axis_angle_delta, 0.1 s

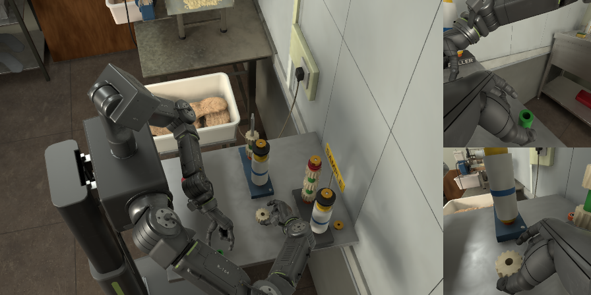R 419 -88 48, -55 46 -69, 64 77 0, 39, tips 13 3 104, 13 74 106, 6 37 62, -8 34 55, -18 33 50. L 238 -152 59, -36 -63 -69, -87 49 0, 37, tips 13 -5 105, 12 -72 105, 5 -37 62, -8 -34 55, -18 -32 50. Base. Camera 91 -784 1476, 16 57 -81, 95 -32 -4

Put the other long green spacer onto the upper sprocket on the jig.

right position: 0.0 0.0 0.0; rotation: -0.98 0.20 0.04 0.1; gripper: 3.9; thumb: 0.0 0.0 0.0; index: 0.0 0.0 0.0; middle: 0.0 0.0 0.0; ring: 0.0 0.0 -0.1; little: 0.0 0.0 -0.1
left position: -0.2 -0.3 -0.5; gripper: 3.3; thumb: 0.0 -0.4 0.0; index: 0.0 0.5 0.0; middle: 0.0 0.0 0.0; ring: 0.0 0.0 0.0; little: 0.0 0.0 0.0
